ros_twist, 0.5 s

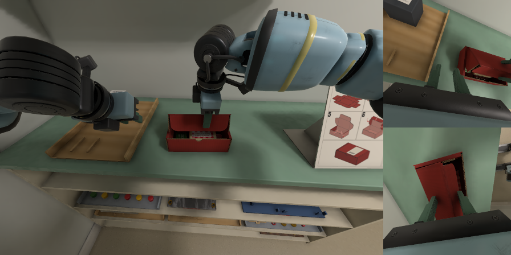R 573 -26 124, 21 1 -98, -98 -4 -21, 49. L 508 185 159, 64 -4 -76, 5 -99 9, 30. Base. Camera 223 4 380, 76 4 -65, 5 -100 0

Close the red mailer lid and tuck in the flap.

right_twist: {linear: {x: -0.021, y: 0.000, z: -0.043}, angular: {x: 0.03, y: -0.47, z: 0.00}}
right_gripper: {position: 0.044}
left_twist: {linear: {x: 0.000, y: 0.000, z: 0.000}, angular: {x: 0.00, y: 0.00, z: 0.00}}
left_gripper: {position: 0.030}
cmd_vel: {linear: {x: 0.000, y: 0.000}, angular: {z: 0.000}}
